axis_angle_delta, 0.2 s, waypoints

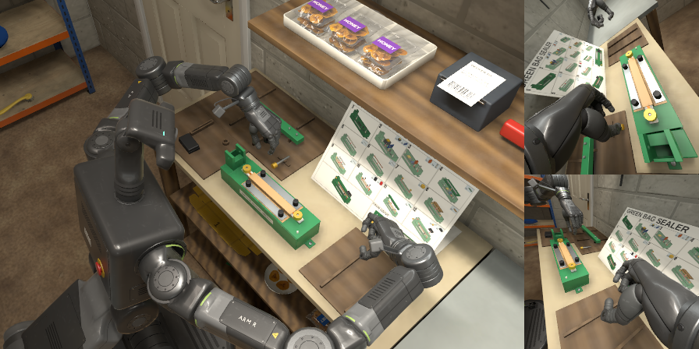R 526 -304 944, -28 44 -85, 64 75 18, 21, tips 16 22 106, 17 72 108, 6 43 74, -10 40 66, -22 39 59. L 487 100 924, 1 -1 -100, -41 91 -1, 13, tips 15 -27 125, 15 -67 125, 6 -44 74, -10 -40 66, -21 -39 59. Base. Camera -14 -746 2000, 32 55 -77, 86 -51 0

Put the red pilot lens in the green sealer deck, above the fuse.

right position: 0.0 0.0 0.0; rotation: -0.14 -0.08 0.99 0.6; gripper: 2.0; thumb: 0.0 0.0 0.0; index: -0.1 0.0 0.0; middle: 0.0 0.1 -0.1; ring: 0.0 0.0 0.0; little: 0.0 0.0 0.0
left position: 1.8 7.0 0.0; rotation: 0.20 0.06 0.98 1.0; gripper: 1.3; thumb: 0.0 0.0 0.0; index: 0.0 -0.1 0.0; middle: 0.0 0.0 0.0; ring: 0.0 0.0 0.0; little: 0.1 0.0 -0.1
base: 0.0 0.0 0.0
